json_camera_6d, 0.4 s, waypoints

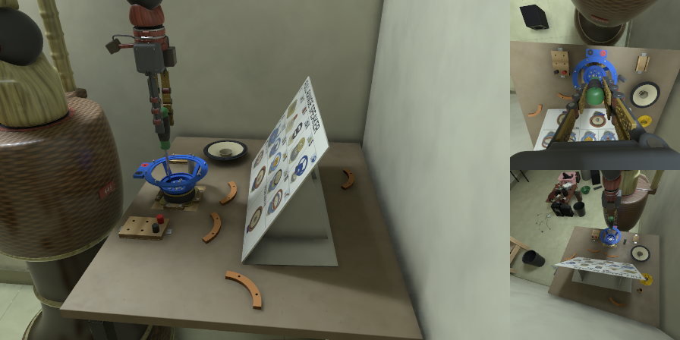R -216 -114 868, 0 86 50, 1 -50 86, 31. Camera 539, -1 -87 -49
{"arm": {"position": [-0.216, -0.114, 0.868], "rotation": [-1.000, -0.006, 0.008, 0.009, -0.502, 0.865], "gripper": 0.031}}

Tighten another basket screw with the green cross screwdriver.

{"arm": {"position": [-0.216, -0.112, 0.869], "rotation": [-0.524, -0.428, 0.736, 0.851, -0.265, 0.452], "gripper": 0.022}}
